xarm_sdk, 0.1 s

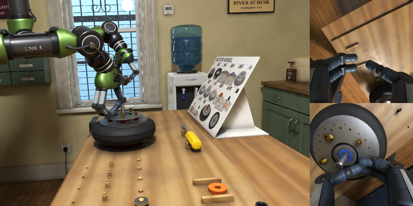R 409 -20 106, 0 0 -100, -65 -76 0, 0, tips 0 -6 127, 12 3 128, -12 4 129. L 445 361 169, 0 0 -100, 87 -49 0, 16, tips 0 17 129, 12 -16 131, -12 -15 131. Base. Camera 486 -800 284, 7 98 -18, 100 -8 -4
right.set_servo_cartesian([408.6, -20.5, 105.5, 180.0, 0.3, -40.8])
right.set_gripper_position(0)
right.move_thumb(0.0, -6.4, 127.0)
right.move_index(11.5, 3.4, 128.2)
right.move_middle(-11.5, 4.3, 128.7)
left.set_servo_cartesian([445.1, 361.3, 169.1, -179.9, 0.1, 60.9])
left.set_gripper_position(106)
left.move_thumb(0.0, 17.1, 129.5)
left.move_index(11.5, -16.1, 131.0)
left.move_middle(-11.5, -15.4, 130.5)
base.move(0.0, 0.0, 0.0)

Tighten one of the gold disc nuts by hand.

right.set_servo_cartesian([407.7, -22.1, 107.0, 180.0, 0.2, -40.1])
right.move_thumb(0.0, -2.2, 124.8)
right.move_index(11.5, 2.5, 127.8)
right.move_middle(-11.5, 2.5, 127.8)
left.set_servo_cartesian([445.0, 361.2, 169.2, -179.9, 0.1, 60.9])
left.set_gripper_position(108)
left.move_thumb(0.0, 17.4, 129.5)
left.move_index(11.5, -16.0, 131.0)
left.move_middle(-11.5, -15.4, 130.2)
base.move(-0.1, 0.2, 0.0)
